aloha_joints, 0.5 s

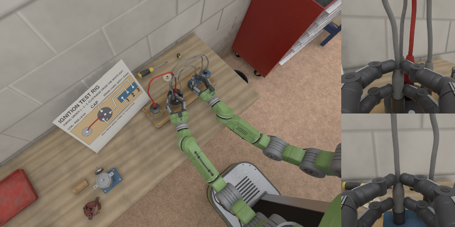R joints -19 8 35 63 -49 -32 152, 777 -67 121, 100 -7 2, -7 -100 0, 3, tips 18 -9 146, 18 9 146, -18 13 146, -18 -12 145. L joints 0 -4 57 52 69 -32 39, 760 97 129, 92 -40 0, -40 -92 -3, 3, tips 19 9 146, 18 -10 146, -18 -12 145, -18 13 145. Torso joints 563. Base. Camera 436 348 1099, 26 -18 -95, -62 -78 -2
[-0.001, -0.071, 0.989, 0.909, 1.197, -0.557, 0.685, 0.02, 0.019, 0.009, 0.146, 0.018, -0.010, 0.146, -0.018, -0.012, 0.145, -0.018, 0.013, 0.145, -0.323, 0.144, 0.612, 1.106, -0.863, -0.550, 2.655, 0.02, 0.018, -0.009, 0.146, 0.018, 0.009, 0.146, -0.018, 0.013, 0.146, -0.018, -0.012, 0.145, 0.563, 0.000, 0.000, 0.000]

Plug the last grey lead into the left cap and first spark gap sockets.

[0.012, -0.131, 1.034, 0.949, 1.188, -0.579, 0.712, 0.20, 0.019, 0.022, 0.146, 0.018, -0.022, 0.147, -0.018, -0.021, 0.147, -0.018, 0.021, 0.147, -0.334, 0.091, 0.652, 1.150, -0.832, -0.576, 2.628, 0.21, 0.019, -0.022, 0.147, 0.018, 0.022, 0.147, -0.018, 0.021, 0.147, -0.018, -0.021, 0.147, 0.563, 0.000, 0.000, 0.000]
